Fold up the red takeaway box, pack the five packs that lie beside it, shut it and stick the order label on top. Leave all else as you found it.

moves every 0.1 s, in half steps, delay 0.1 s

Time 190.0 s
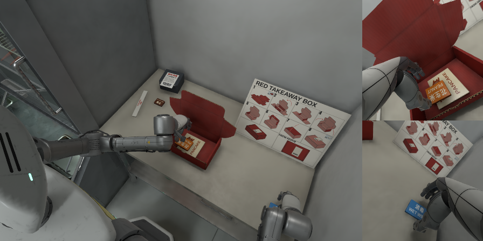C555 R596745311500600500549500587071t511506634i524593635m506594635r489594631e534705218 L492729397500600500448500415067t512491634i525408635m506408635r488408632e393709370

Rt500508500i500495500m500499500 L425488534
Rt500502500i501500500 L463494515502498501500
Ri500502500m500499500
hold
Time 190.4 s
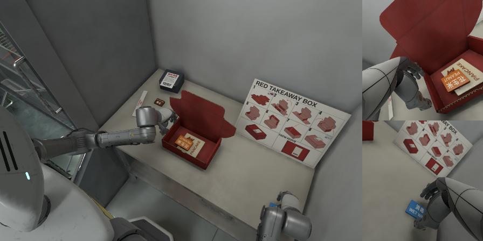C555 R596744311500600500549500587065t512511634i525591635m506592635r489594631e534705218 L480727402501600501448501414067t512491634i525408635m506408635r488407632e384709370

hold
Le506504491
Re496506507 Le520522466
L498498499e533536440
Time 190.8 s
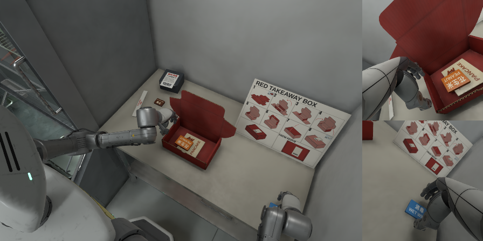C555 R596744311500600500549500587067t512510634i524593635m506592635r489594631e534705219 L480727402500600501448501414067t512491634i525408635m506408635r488407632e386711367

Le539538432
Le541530432
Le529518454
hold
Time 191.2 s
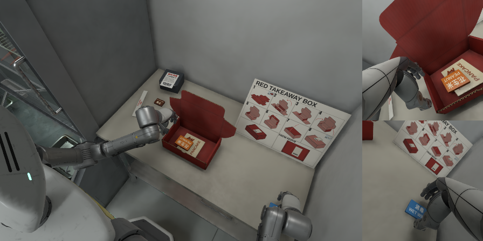C555 R596744311500600500549500587067t512510634i524593635m506592635r489594631e534706219 L480727402500600500448501414067t512491634i525408635m506408635r488407632e393717354

hold
hold
hold
L460494518e463496521
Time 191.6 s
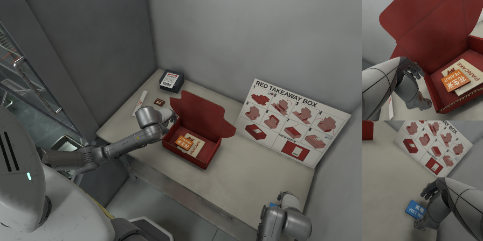C555 R596744311500600500549500587067t512510634i524593635m506592635r489594631e534706219 L480727402500600501448501414067t512491634i525408635m506408635r488407632e393718354

L423490539e433494527
L413492560501500498500e431492525
L428496574e445488527
L452506586501498498500e466482534
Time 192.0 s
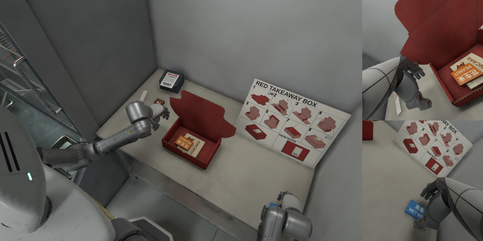C555 R596744311500600500549500587067t512510634i524593635m506592635r489594631e534706219 L466726412501600501448502414067t512491634i525408635m506408635r488407632e380716359

L473512594502498499500
L488518598
L496520600
L498520601502498499500
